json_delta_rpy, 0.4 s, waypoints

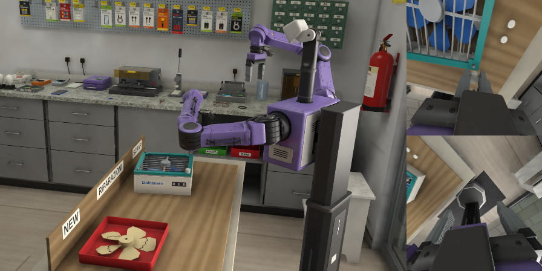R 408 -119 450, 0 0 -100, 0 -100 0, 94. L 494 229 169, 0 0 -100, 65 -76 0, 20. Base. Camera -708 1564 787, 62 -73 -31, -75 -66 5

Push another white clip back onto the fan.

{"right": {"position": {"x": 0.1, "y": 0.1, "z": -0.1}}, "left": {"position": {"x": -0.2, "y": 1.9, "z": -34.5}, "rotation": {"roll": 0.0, "pitch": -0.1, "yaw": 0.0}, "grip": 0.00}}
